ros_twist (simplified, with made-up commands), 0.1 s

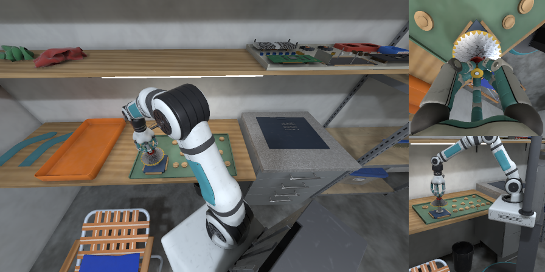R 598 96 178, 0 0 -100, -71 70 0, 19, tips 0 -17 147, 17 -5 147, 11 14 147, -10 14 147, -17 -6 146. Base. Camera 8 139 781, 57 -42 -71, -59 -81 0

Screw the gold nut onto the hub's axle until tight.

twist: {linear: {x: 0.003, y: -0.003, z: 0.004}, angular: {x: -0.01, y: 0.00, z: -1.98}}
gripper: {position: 0.004}
thumb: {thumb_x: 0.000, thumb_y: 0.000, thumb_z: 0.000}
index: {index_x: 0.000, index_y: 0.000, index_z: 0.000}
middle: {middle_x: 0.000, middle_y: 0.000, middle_z: 0.000}
ring: {ring_x: 0.000, ring_y: 0.000, ring_z: 0.000}
little: {little_x: 0.000, little_y: 0.000, little_z: 0.000}
cmd_vel: {linear: {x: 0.000, y: 0.000}, angular: {z: 0.00}}
